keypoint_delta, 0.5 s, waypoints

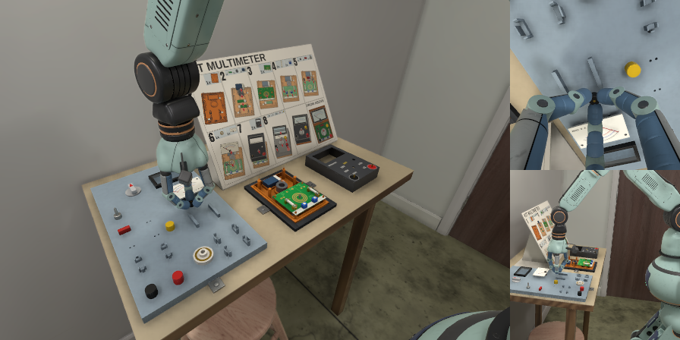R -138 358 432, 0 100 0, -97 0 23, 8, tips 0 -13 146, 10 5 146, -10 6 146. Camera 399, -1 55 83, 100 1 0

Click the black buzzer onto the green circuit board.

R641490532494500500509501497t500507496i489494493m511493494
